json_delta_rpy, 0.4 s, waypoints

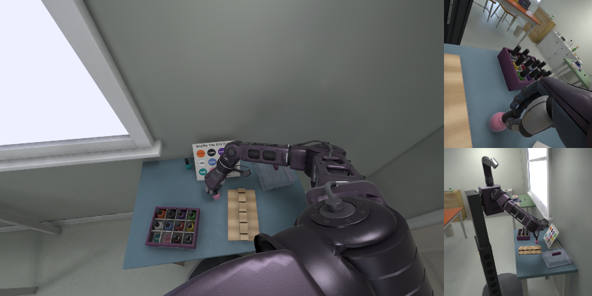R 373 -141 72, 0 0 -100, -18 98 0, 13, tips 13 26 104, 20 52 105, 5 52 105, -8 34 55, -18 33 50. Base. Camera 117 -37 719, 54 -27 -80, -46 -89 0

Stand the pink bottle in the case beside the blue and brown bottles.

{"arm": {"position": {"x": 0.0, "y": 0.0, "z": 4.0}, "grip": 0.00, "thumb": {"thumb_x": 0.0, "thumb_y": 6.0, "thumb_z": -1.0}, "index": {"index_x": 0.0, "index_y": -0.7, "index_z": -1.0}, "middle": {"middle_x": 0.0, "middle_y": -2.0, "middle_z": -1.0}, "ring": {"ring_x": 0.0, "ring_y": 0.0, "ring_z": -3.0}, "little": {"little_x": 0.0, "little_y": 0.0, "little_z": -2.0}}, "base": {"forward": 0.2, "left": -0.9, "turn_left": 0.0}}
